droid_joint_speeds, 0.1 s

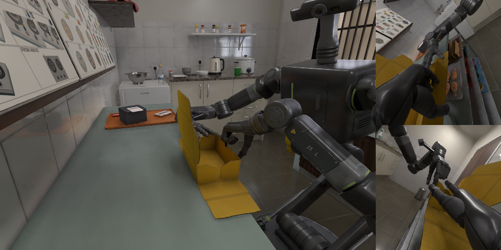R joints 45 46 -38 93 127 -67 -69, 460 -124 817, -8 63 -77, 7 78 62, 49, tips 69 88 87, 34 146 93, 6 157 97, -23 146 95, -50 125 81. L joints 54 35 -42 127 67 -70 -6, 416 19 869, 18 -23 -96, -25 93 -27, 35, tips 15 -12 125, 15 -80 126, 6 -43 74, -10 -41 66, -22 -39 60. Torso joints 183. Base. Camera 745 562 1169, -29 -90 -33, -95 31 -1

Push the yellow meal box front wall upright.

[-0.08, -0.01, 0.02, -0.01, 0.00, 0.10, -0.50, 0.49, 0.000, 0.000, 0.000, 0.000, 0.000, 0.000, 0.000, 0.000, 0.000, 0.000, 0.000, 0.000, 0.002, -0.011, 0.004, 0.00, 0.00, 0.00, 0.00, 0.00, 0.00, 0.00, 0.63, 0.000, 0.000, 0.000, 0.000, 0.000, 0.000, 0.000, 0.000, 0.000, 0.000, 0.000, 0.000, 0.000, 0.000, 0.000, 0.000, 0.000, 0.000, 0.00]
